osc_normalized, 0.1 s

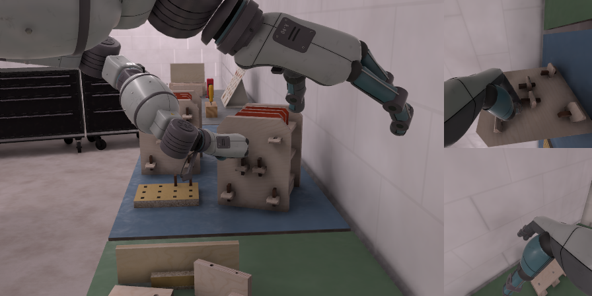R 903 -435 457, 48 51 -72, 73 -69 0, 119, tips 21 -14 152, 34 129 154, 9 130 155. L 841 315 181, 26 87 -43, -96 20 -17, 0, tips 21 -55 151, 24 -72 157, 9 -55 79. Base. Camera 705 -1005 565, 7 96 -26, 100 -7 -1

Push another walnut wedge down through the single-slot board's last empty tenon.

[0.000, 0.000, 0.000, 0.000, 0.000, 0.000, -1.00, 0.000, 0.000, 0.000, 0.000, 0.000, 0.000, 0.000, 0.000, 0.000, 0.005, -0.009, 0.012, 0.000, 0.000, 0.000, 1.00, 0.000, 0.000, 0.000, 0.000, 0.000, 0.000, 0.000, -0.001, 0.017, 0.000, 0.000, 0.000]
